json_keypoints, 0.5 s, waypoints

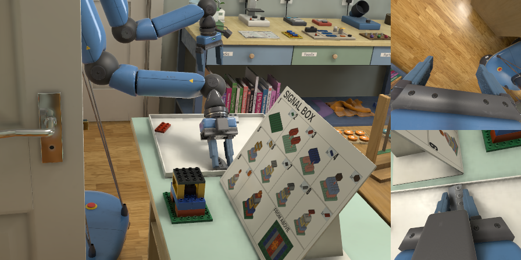R 558 -376 23, 18 -65 -74, -96 -27 0, 31. L 521 342 81, 14 0 -99, -68 -73 -10, 94. Base. Camera 470 -1627 673, 0 91 -41, 100 3 7
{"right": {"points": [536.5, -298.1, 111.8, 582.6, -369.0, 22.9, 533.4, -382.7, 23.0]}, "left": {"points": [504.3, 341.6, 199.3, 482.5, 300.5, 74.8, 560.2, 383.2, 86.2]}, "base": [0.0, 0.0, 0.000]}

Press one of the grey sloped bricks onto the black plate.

{"right": {"points": [535.2, -294.8, 122.5, 566.5, -369.9, 33.6, 547.0, -375.3, 33.7]}}
